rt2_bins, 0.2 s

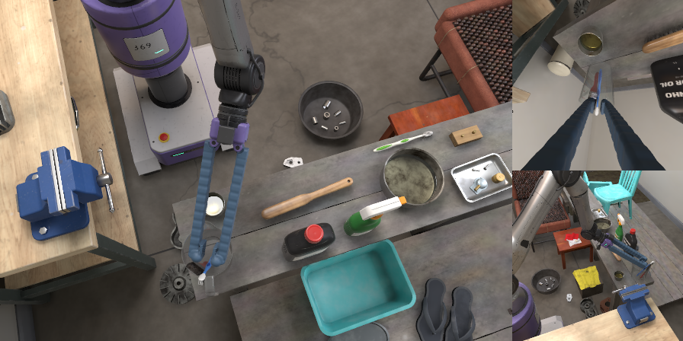R 854 25 874, 75 -44 -49, 50 87 0, 19. Camera 1000 100 1793, -31 9 -95, 30 95 -1

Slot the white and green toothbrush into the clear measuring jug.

0 126 130 132 129 129 127 229
